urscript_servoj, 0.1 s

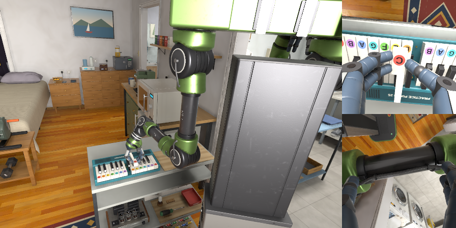R joints -4 77 128 -3 115 2, 274 -199 1612, 0 0 -100, 100 0 0, 126, tips 0 -75 146, 12 74 147, -12 74 147. L joints 43 -8 103 -37 -88 -101, 285 497 947, 1 -4 -100, -55 84 -4, 18, tips 0 18 144, 12 -17 146, -12 -17 146. Torso joints 815. Base. Camera -619 191 1641, 92 12 -38, 15 -99 6
servoj([-0.0782, 1.3427, 2.2395, -0.0567, 2.0040, 0.0354]) # right
rq_move(0) # right
set_thumb([0.000, -0.075, 0.146]) # right
set_index([0.012, 0.074, 0.147]) # right
set_middle([-0.012, 0.074, 0.147]) # right
servoj([0.7562, -0.1443, 1.8028, -0.6503, -1.5368, -1.7705]) # left
rq_move(219) # left
set_thumb([0.000, 0.018, 0.144]) # left
set_index([0.012, -0.017, 0.146]) # left
set_middle([-0.012, -0.017, 0.146]) # left
set_torso([0.815])
set_base([0.000, 0.000, 0.0000])

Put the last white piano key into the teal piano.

servoj([0.8529, -0.1317, 1.7752, -0.6466, -1.4622, -1.8353]) # left
rq_move(249) # left
set_thumb([0.000, 0.007, 0.141]) # left
set_index([0.012, -0.009, 0.144]) # left
set_middle([-0.012, -0.009, 0.144]) # left
set_base([0.000, 0.000, -0.0002])
